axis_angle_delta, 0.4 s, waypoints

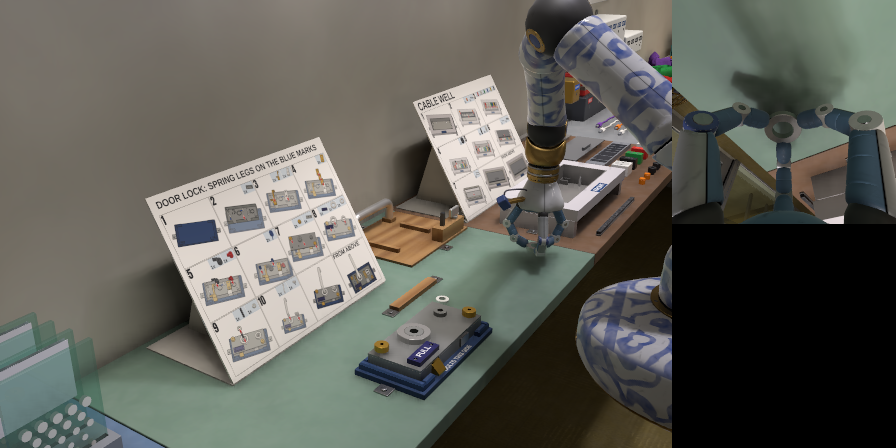R 362 -336 844, 1 -1 -100, 34 -94 1, 34, tips 0 -26 132, 21 12 132, -22 12 132. Base. Camera 136 1042 1426, 41 -84 -36, -90 -43 -2

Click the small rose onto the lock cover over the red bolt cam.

position: 3.6 14.2 2.1; rotation: 0.14 0.10 -0.98 1.4; gripper: 1.9; thumb: 0.0 0.2 -0.1; index: -0.4 -0.2 -0.2; middle: 0.4 -0.2 -0.2
base: 0.0 0.0 0.0
